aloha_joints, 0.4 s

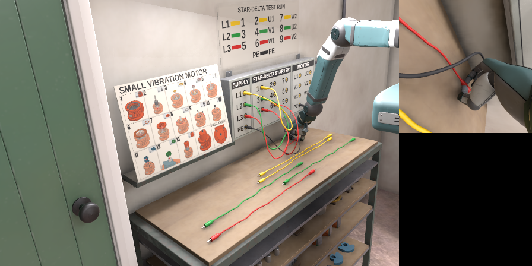R joints 25 79 77 -19 -36, 645 -278 874, 2 -40 -92, 100 5 0, 0, tips 18 36 106, 18 57 107, 7 43 68. Torso joints 870. Camera -183 1025 1472, 72 -61 -33, -66 -74 -9
[0.432, 1.381, 1.352, -0.340, -0.625, 0.00, 0.018, 0.036, 0.106, 0.018, 0.057, 0.107, 0.007, 0.043, 0.068, 0.870]

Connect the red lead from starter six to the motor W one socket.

[0.433, 1.380, 1.352, -0.337, -0.627, 0.00, 0.019, 0.047, 0.100, 0.020, 0.046, 0.101, 0.007, 0.043, 0.065, 0.870]
